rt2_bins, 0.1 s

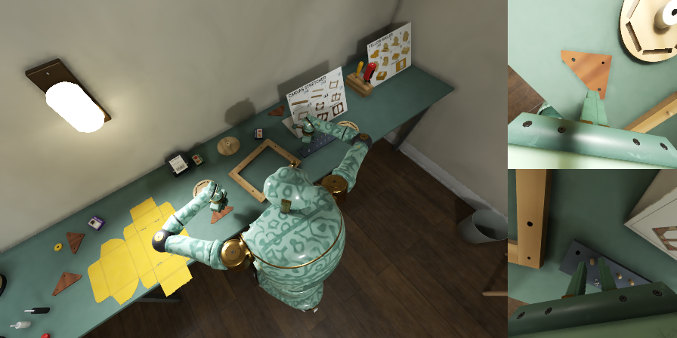R 497 -443 825, 0 0 -100, 68 -73 0, 22. L 415 189 855, 0 1 -100, 68 -74 -1, 0. Base. Camera -107 198 1999, 47 -21 -86, -53 -84 -9

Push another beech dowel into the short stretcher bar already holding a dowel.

0 128 128 127 128 128 128 204 128 128 128 128 128 128 255 128 128 128
